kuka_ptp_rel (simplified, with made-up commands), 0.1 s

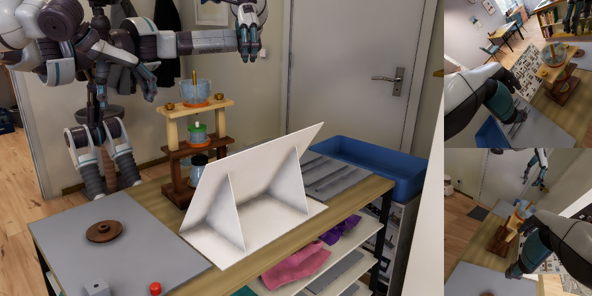R joints 146 57 -111 106 -47 59 137, 655 -171 357, 0 5 -100, 15 99 5, 102, tips 21 -3 153, 30 120 155, 5 119 154. L joints 111 66 -54 115 89 -84 18, 651 282 423, 0 0 -100, -86 50 0, 59, tips 21 -18 153, 34 -98 154, 9 -98 154. Torso joints 448. Base. Camera 1549 -568 588, -72 58 -38, 64 77 -3

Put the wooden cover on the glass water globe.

R: PTP_REL {A1 -1.39, A2 0.98, A3 -0.16, A4 -0.89, A5 -0.34, A6 0.33, A7 -2.13}
R: GRIP(110.2)
L: GRIP(59.5)
